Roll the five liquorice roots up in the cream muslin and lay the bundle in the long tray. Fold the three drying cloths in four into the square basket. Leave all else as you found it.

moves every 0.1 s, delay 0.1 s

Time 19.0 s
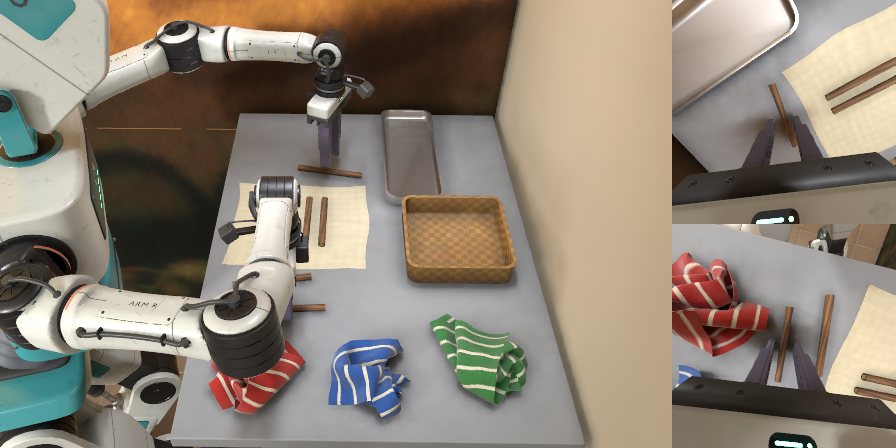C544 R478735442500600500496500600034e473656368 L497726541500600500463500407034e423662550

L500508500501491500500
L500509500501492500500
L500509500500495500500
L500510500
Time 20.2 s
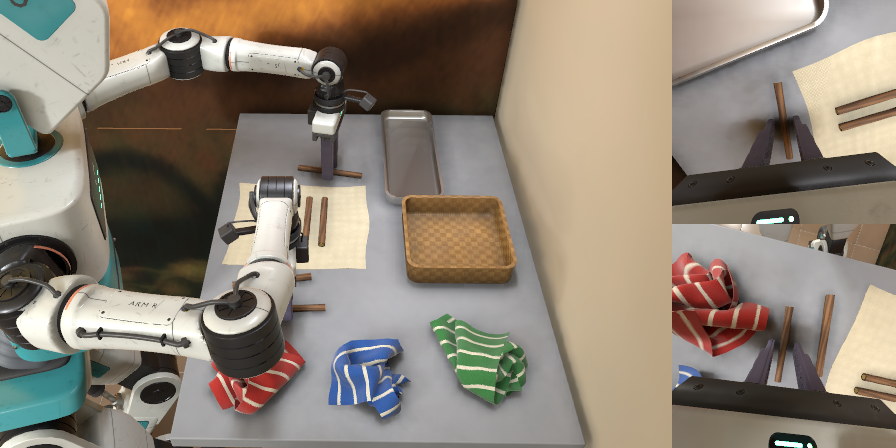C544 R478735442500600500496500600032e473656368 L497735541500600500479500402034e422666551

R500500500500500500496
L500500499500500500496
R500500500500500500496
L500500500500500500496
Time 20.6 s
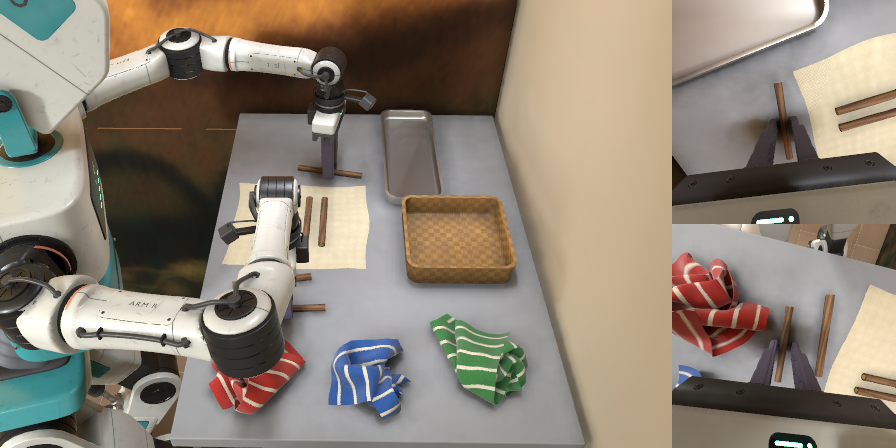C544 R478735442500600500496500600026e473656368 L497735541500600500479500402027e423666551

R500500500500500500496 L500500501
L500500500500500500496
R500500500500500500496
L500500500500500500496
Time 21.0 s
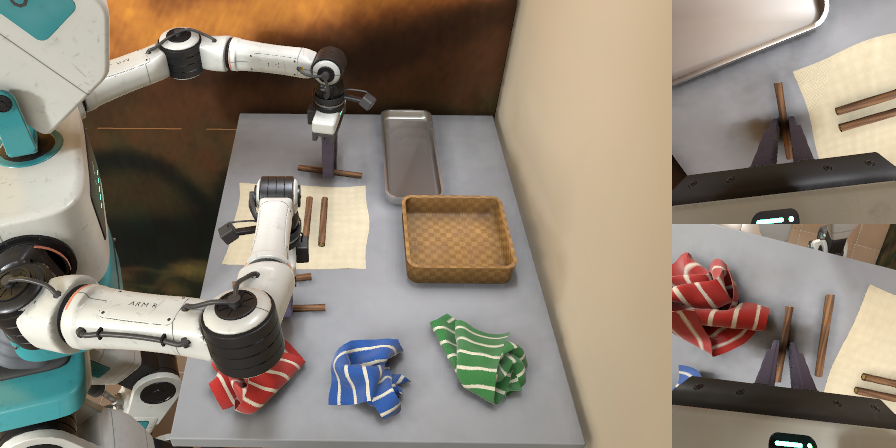C544 R478735442500600500496500600014e473656368 L497735541500600500479500402019e423666551

R500500500500500500496
L500500500500500500496
hold
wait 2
L500495500500504500500
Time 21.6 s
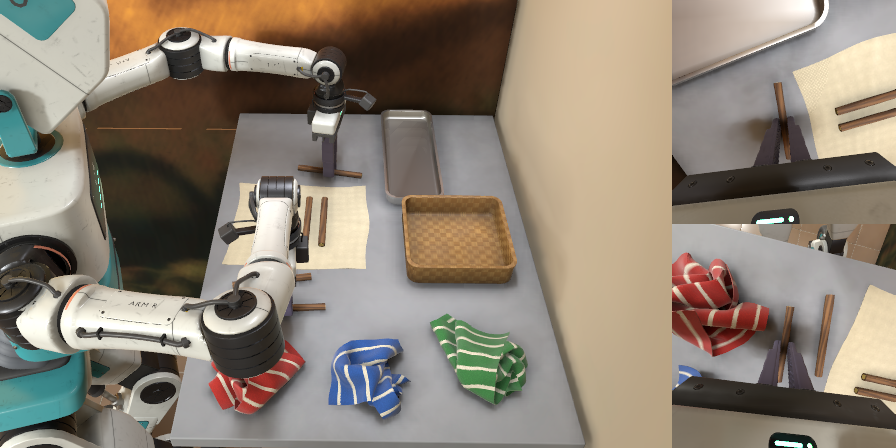C544 R478735442500600500496500600014e473656368 L497735541500600500479500402014e423666551

L500490499500508500500
L500486497500510500500
L499484495500511500500
L499484492500512500500
